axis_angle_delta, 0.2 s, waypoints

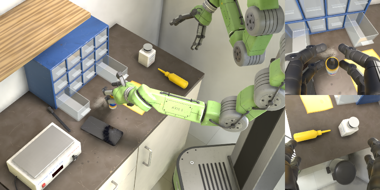R 239 -356 190, 55 12 -83, 48 -85 20, 126, tips 18 -74 147, 18 74 147, -18 74 147, -18 -74 147. L 575 -113 133, 38 -69 -62, -87 -49 0, 20, tips 19 18 147, 18 -18 146, -18 -22 148, -18 22 148. Camera 683 964 1405, -14 -63 -77, -99 13 7

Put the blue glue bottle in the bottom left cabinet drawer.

right position: 0.0 0.1 0.0; rotation: -0.29 -0.96 0.05 0.1
left position: 5.9 -0.4 6.6; rotation: 0.01 0.01 1.00 15.2; gripper: 2.1; thumb: 0.0 0.1 0.0; index: 0.0 0.0 0.1; middle: 0.0 1.2 -0.4; ring: 0.0 -1.1 -0.4
